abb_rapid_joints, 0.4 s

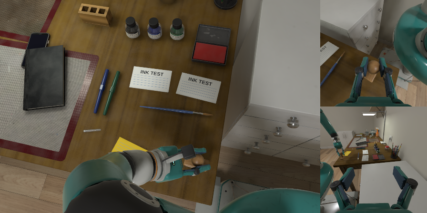R joints 15 30 99 62 76 48, 516 -117 236, 12 97 -19, 99 -12 3, 96. L joints 69 11 138 34 57 17, 236 306 66, 32 -71 -62, -91 -42 0, 29. Torso joints 468. Camera 141 346 716, 31 13 -94, 22 -97 -6
T_ROB_R: MoveAbsJ [14.8,30.0,99.4,61.9,75.5,48.1], vmax, fine, tool0;
T_ROB_R: g_MoveTo 96.0;
T_ROB_L: MoveAbsJ [68.6,10.7,138.0,34.0,56.7,16.8], vmax, fine, tool0;
T_ROB_L: g_MoveTo 28.6;
Set_torso [468.4];

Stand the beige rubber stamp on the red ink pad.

T_ROB_L: MoveAbsJ [54.5,13.1,130.5,44.2,54.4,28.1], vmax, fine, tool0;
T_ROB_L: g_MoveTo 19.5;
